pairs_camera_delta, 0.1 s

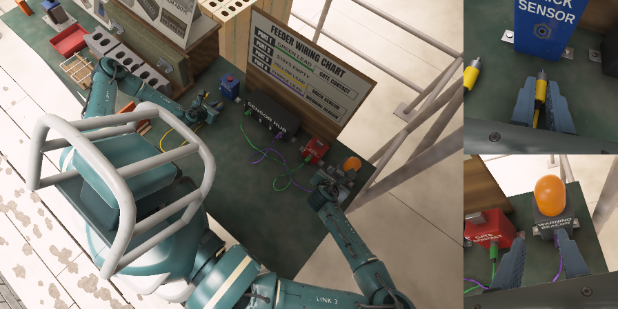R 347 71 963, 49 -25 83, 75 60 -26, 38. L -56 -209 1234, 52 -36 77, 77 58 -25, 13. Base. Camera 1071, 0 -40 -92

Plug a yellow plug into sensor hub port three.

R: position x=+0 y=+0 z=+0 | L: position x=+7 y=+3 z=-36 rotation rx=+0.1 ry=+0.1 rz=+0.2 grip=-13
